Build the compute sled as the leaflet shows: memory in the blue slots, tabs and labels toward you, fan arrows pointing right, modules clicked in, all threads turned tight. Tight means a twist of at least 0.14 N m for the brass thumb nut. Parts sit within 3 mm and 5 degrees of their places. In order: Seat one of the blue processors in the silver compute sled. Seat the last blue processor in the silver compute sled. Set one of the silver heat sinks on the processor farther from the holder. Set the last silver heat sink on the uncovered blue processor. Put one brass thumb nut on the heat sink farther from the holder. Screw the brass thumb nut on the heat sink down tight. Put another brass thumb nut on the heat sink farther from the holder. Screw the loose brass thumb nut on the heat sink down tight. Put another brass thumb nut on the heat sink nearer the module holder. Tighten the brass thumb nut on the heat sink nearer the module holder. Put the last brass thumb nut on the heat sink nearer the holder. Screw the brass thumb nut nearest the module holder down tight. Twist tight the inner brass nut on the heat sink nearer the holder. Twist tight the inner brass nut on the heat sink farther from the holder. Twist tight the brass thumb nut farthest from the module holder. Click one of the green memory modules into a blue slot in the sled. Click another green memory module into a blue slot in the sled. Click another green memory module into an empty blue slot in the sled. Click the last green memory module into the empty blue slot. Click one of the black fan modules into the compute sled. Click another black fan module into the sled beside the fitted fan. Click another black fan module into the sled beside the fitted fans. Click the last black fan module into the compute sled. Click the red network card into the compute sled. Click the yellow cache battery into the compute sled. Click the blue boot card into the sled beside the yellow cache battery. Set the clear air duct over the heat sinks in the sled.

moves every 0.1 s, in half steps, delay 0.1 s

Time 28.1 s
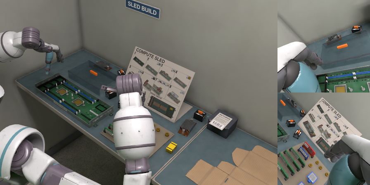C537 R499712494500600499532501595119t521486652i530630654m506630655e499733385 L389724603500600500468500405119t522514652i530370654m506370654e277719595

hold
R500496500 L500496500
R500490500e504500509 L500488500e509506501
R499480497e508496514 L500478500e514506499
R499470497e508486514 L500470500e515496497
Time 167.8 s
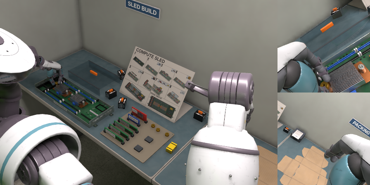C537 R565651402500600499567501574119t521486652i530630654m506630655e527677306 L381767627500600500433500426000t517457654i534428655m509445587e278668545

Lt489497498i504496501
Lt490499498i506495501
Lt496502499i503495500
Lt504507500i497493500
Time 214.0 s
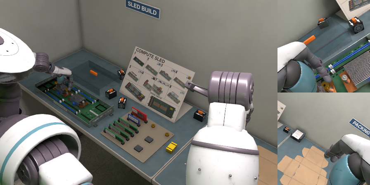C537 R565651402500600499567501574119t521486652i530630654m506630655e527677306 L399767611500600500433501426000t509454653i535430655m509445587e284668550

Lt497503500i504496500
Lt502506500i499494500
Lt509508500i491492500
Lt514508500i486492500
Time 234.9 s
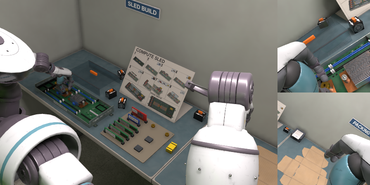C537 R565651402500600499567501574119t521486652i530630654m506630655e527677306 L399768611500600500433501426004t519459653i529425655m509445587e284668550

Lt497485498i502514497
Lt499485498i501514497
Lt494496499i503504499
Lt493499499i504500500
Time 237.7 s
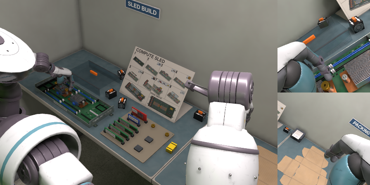C537 R565651402500600499567501574119t521486652i530630654m506630655e527677306 L399768611500600500433501426005t510459653i535423655m509445587e284668550

Lt513504500i489497500
Lt508497499i494503499
Lt504490498i499510498
Lt502487498i501513498
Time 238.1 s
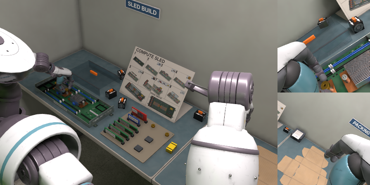C537 R565651402500600499567501574119t521486652i530630654m506630655e527677306 L399768611500600500433501426007t522461652i524422654m509445587e284668550

Lt499488498i502513498
Lt498488497i502512497
Lt497488497i503512496
L500502500t497487497i505513496
Lt496486497i505513496
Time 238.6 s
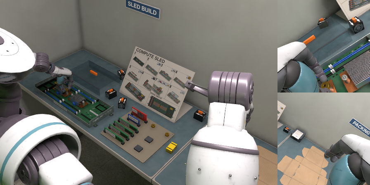C537 R565651402500600499567501574119t521486652i530630654m506630655e527677306 L399768611501600500433501426006t521460653i525423655m509445587e284668550

Lt496485497i505514496
Lt496484497
Lt496484497i502514497
hold
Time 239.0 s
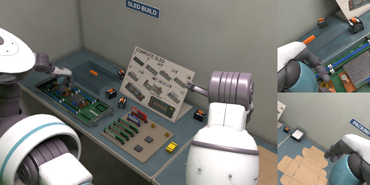C537 R565651402500600499567501574119t521486652i530630654m506630655e527677306 L399768610500600500433500426002t518458654i533427655m509445587e284668550

Lt491495498i503501500
Lt489498498i505496500
Lt491500499i505495501
Lt499504500i500494501
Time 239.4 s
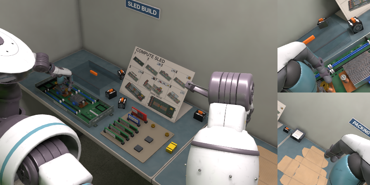C537 R565651402500600499567501574119t521486652i530630654m506630655e527677306 L399768610500600500433500426000t508455653i537431654m509445587e284668550

L500498500t507507500i493492500
Lt514508500i487492500
Lt514506500i487494500
Lt510500499i492501499
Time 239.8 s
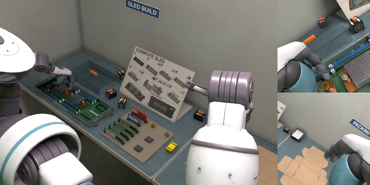C537 R565651402500600499567501574119t521486652i530630654m506630655e527677306 L399768611500600500433501426008t513461653i532422655m509445587e284668550

Lt505493498i497508498
Lt502487498i500513498
Lt499488498i502513498
hold
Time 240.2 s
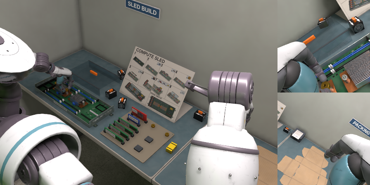C537 R565651402500600499567501574119t521486652i530630654m506630655e527677306 L399768611500600500433501426006t522461652i524423655m509445587e284668550

Lt498488497i504512496
Lt497488497i504513496
Lt496487497i504513496
Lt496486497i504513496
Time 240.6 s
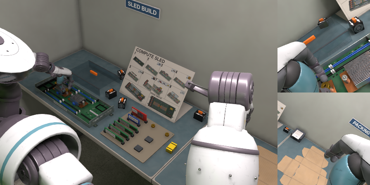C537 R565651402500600499567501574119t521486652i530630654m506630655e527677306 L399767611500600500433501426005t520460653i527424655m509445587e284668550

Lt496485498i504514497
Lt496484498i503514497
Lt496484497i501513497
Lt491495498i503502500
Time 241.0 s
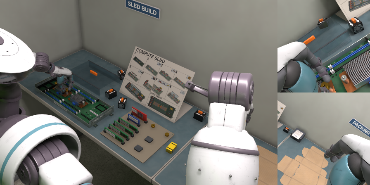C537 R565651401500600499567501574119t521486652i530630654m506630655e527677306 L399767610501600500433500426000t517457655i534431655m509445587e284668550

Lt490497498i505496501
Lt490499499i506494501
Lt496503499i502494500
Lt504506500i496493500
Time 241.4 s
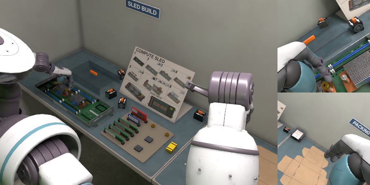C537 R565651402500600499567501574119t521486652i530630654m506630655e527677306 L399768611500600500433500426000t506455653i540429655m509445587e284668550

L501496498t511509500i489492500
Lt515508500i486493500
Lt512503500i490498500
Lt507495499i495505499
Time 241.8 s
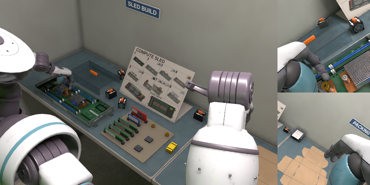C537 R565651402500600499567501574119t521486652i530630654m506630655e527677306 L399767611500600500433501426010t516463653i529420655m509445587e284668550

Lt503489498i499511498
Lt502487497i501513497
Lt499488497i502512497
Lt498489497
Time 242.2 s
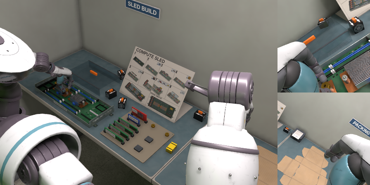C537 R565651402500600499567501574119t521486652i530630654m506630655e527677306 L399767611500600500433501426005t522460653i524423655m509445587e284668550

Lt497488497i503512497
Lt497488497i504512497
Lt496487497i504513496
Lt496486497i504513496
Lt496486497i503513496
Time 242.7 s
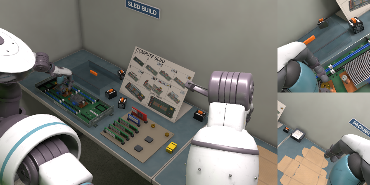C537 R565651402500600499567501574119t521486652i530630654m506630655e527677306 L399767611501600500433501426004t519459653i529425655m509445587e284668550

Lt496486497i502512497
Lt497486497
Lt492498499i503499500
Lt490500499i505496500
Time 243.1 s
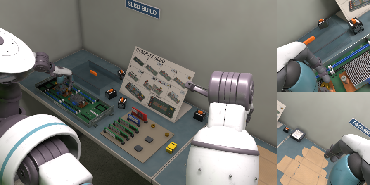C537 R565651402500600499567501574119t521486652i530630654m506630655e527677306 L400767610501600500433501426001t517458654i533429655m509445587e284668550

Lt492501499i504495500
Lt500504499i499495500
L500500500t507506500i493494500
Lt512506500i489495500
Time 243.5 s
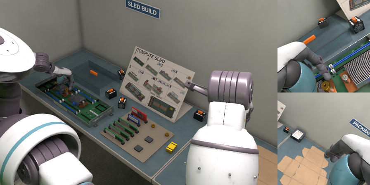C537 R565651402500600499567501574119t521486652i530630654m506630655e527677306 L399768611500600500433500426005t510460653i535423655m509445587e284668550

Lt511503500i490498500
Lt507497500i494503500
Lt503491499i498509499
Lt502487498i501513498
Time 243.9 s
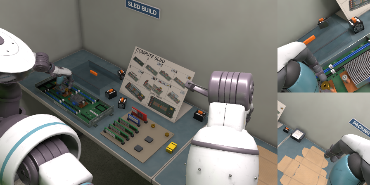C537 R565651402500600499567501574119t521486652i530630654m506630655e527677306 L399768611500600500433501426007t522461653i524422655m509445587e284668550

Lt499488497i502513497
hold
Lt498489497
Li503512497
Lt498488497
Lt498488497
Lt497488497i503512496
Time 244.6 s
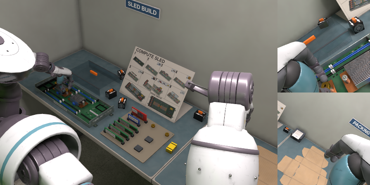C537 R565651402500600499567501574119t521486652i530630654m506630655e527677306 L399767611500600500433501426005t521460653i526423655m509445587e284668550

Lt497488497i503513496
hold
Lt496500500i501500500
Lt496503500i502496500
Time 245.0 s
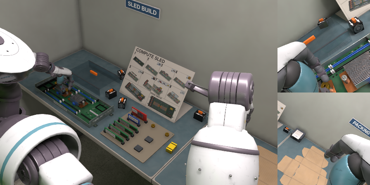C537 R565651402500600499567501574119t521486652i530630654m506630655e527677306 L399767611500600500433501426004t519459653i529425655m509445587e284668550

Lt495504499i502495500
Lt499503500i500496500
Lt502503500i497497500
Lt506502500i495498500
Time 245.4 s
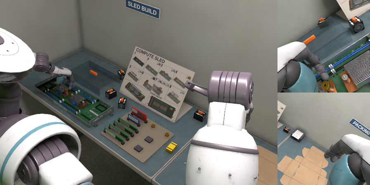C537 R565651402500600499567501574119t521486652i530630654m506630655e527677306 L399768611500600500433501426010t515463653i530420655m509445587e284668550

Lt506501500i494499500
Lt504498499i496502499
Lt503493499i499508499
Lt502488498i501513498
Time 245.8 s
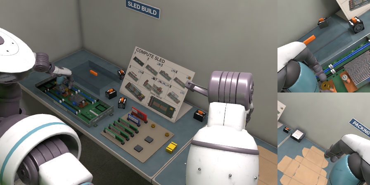C537 R565651402500600499567501574119t521486652i530630654m506630655e527677306 L399768611500600500433501426010t521463653i524420655m509445587e284668550

Lt501487498i501513498
Lt499489497i502512497
hold
Lt499489497
Lt499489497
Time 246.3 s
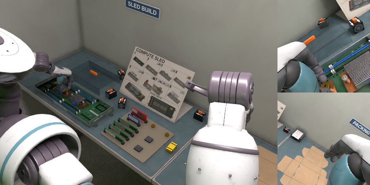C537 R565651402500600499567501574119t521486652i530630654m506630655e527677306 L399767611500600500433501426005t521460653i524423655m509445587e284668550

hold
Li502512496
Lt499489497
hold
Lt498489497i502512497
Lt500493498i502507498
Lt499500499i502500499
Lt498505500i502496500
Li500496500
Lt500503500i499497500
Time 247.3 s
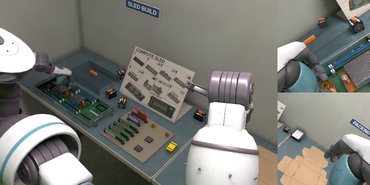C537 R565651402500600499567501574119t521486652i530630654m506630655e527677306 L399768611500600500433501426009t520462652i527421655m509445587e284668550

Lt502502500i498499500
Lt503501500i497500500
Lt499500500i501500500
Lt500500501i499500500m500501503
Li498500500m499501506
hold
